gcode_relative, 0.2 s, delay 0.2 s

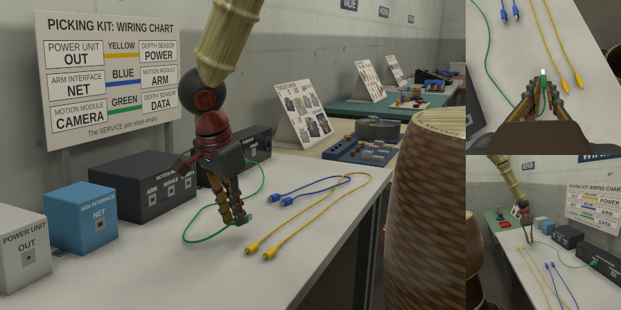R 507 -64 62, -3 -37 -93, -92 36 -11, 13. Base. Camera 95 666 405, 48 -84 -25, -87 -50 1

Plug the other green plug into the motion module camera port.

G91 G1 X13.4 Y-12.6 Z5.1 A-5.2 B4.6 C10.3 S0.3
